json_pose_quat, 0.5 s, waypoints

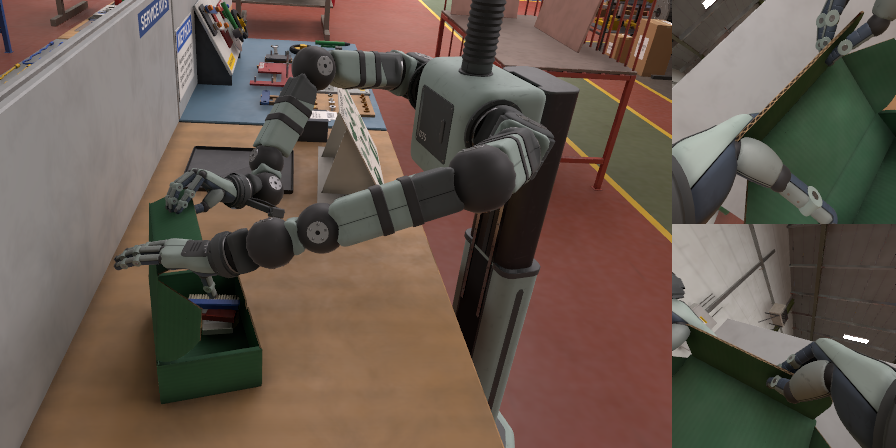R 657 151 263, 76 56 -33, 41 -2 91, 0, tips 16 32 104, 18 41 105, 3 42 105, -10 43 102. L 684 271 204, 35 -31 -89, -84 32 -44, 81, tips 21 28 95, 21 -113 90, 3 -120 94, -13 -114 89. Base. Camera 696 1050 747, -29 -82 -49, -95 30 7
{"right": {"position": [0.657, 0.151, 0.263], "rotation": [0.190, 0.458, 0.675, 0.547], "gripper": 0.000, "thumb": [0.016, 0.032, 0.104], "index": [0.018, 0.041, 0.105], "middle": [0.003, 0.042, 0.105], "ring": [-0.010, 0.043, 0.102]}, "left": {"position": [0.684, 0.271, 0.204], "rotation": [0.061, -0.537, 0.809, -0.231], "gripper": 0.081, "thumb": [0.021, 0.028, 0.095], "index": [0.021, -0.113, 0.090], "middle": [0.003, -0.120, 0.094], "ring": [-0.013, -0.114, 0.089]}, "base": [0.000, 0.000, 0.000]}

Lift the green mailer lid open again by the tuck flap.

{"right": {"position": [0.665, 0.135, 0.259], "rotation": [0.199, 0.467, 0.671, 0.540], "thumb": [0.019, 0.068, 0.082], "index": [0.015, 0.019, 0.092], "middle": [0.004, 0.031, 0.099], "ring": [-0.010, 0.038, 0.099]}, "left": {"position": [0.678, 0.281, 0.208], "rotation": [0.025, -0.492, 0.827, -0.271], "thumb": [0.021, 0.029, 0.094], "index": [0.021, -0.113, 0.089], "ring": [-0.013, -0.114, 0.090]}}
